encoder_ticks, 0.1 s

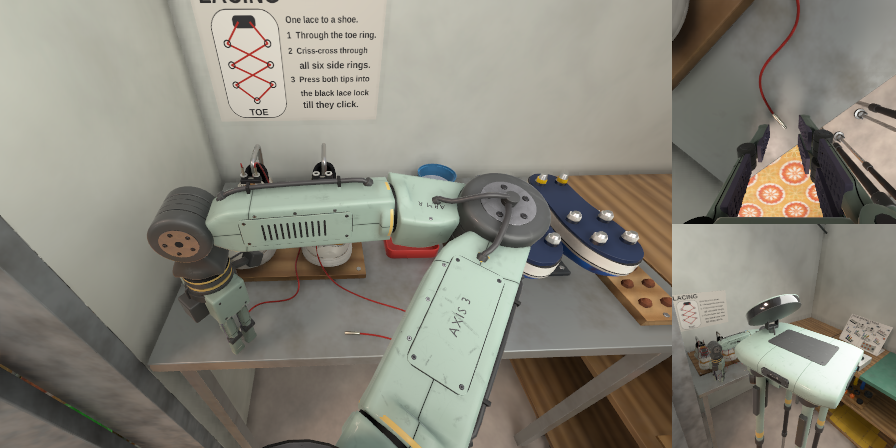R joints 58 102 -79 136 106 -89 -46, 544 66 35, 0 0 -100, -82 -57 0, 36. Torso joints 599. Base. Head -17 41. Camera 236 -25 516, 72 -22 -66, -29 -96 0
2712,3209,1149,3595,3257,1038,1520,36,599,0,0,2048,1853,2518

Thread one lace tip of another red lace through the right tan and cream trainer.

2720,3237,1133,3587,3266,1067,1753,36,600,0,0,2048,1854,2518
